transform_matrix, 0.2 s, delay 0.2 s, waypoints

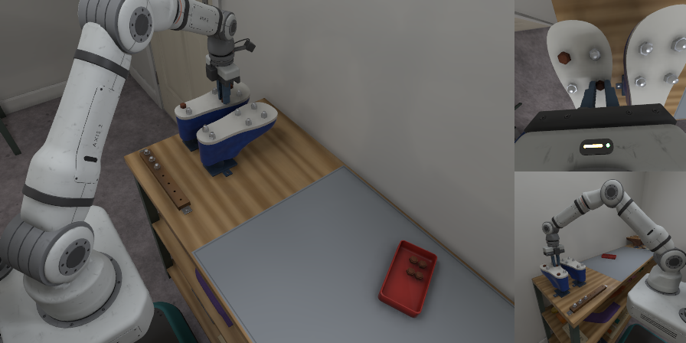R 603 319 154, 0 0 -100, -1 -100 0, 16. Base. Camera 148 -484 810, 40 55 -73, 82 -57 2
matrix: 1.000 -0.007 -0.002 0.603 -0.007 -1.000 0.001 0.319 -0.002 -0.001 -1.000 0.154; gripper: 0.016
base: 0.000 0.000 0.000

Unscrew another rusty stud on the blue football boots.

matrix: 0.963 0.268 0.006 0.603 0.268 -0.963 -0.002 0.320 0.005 0.004 -1.000 0.154; gripper: 0.000
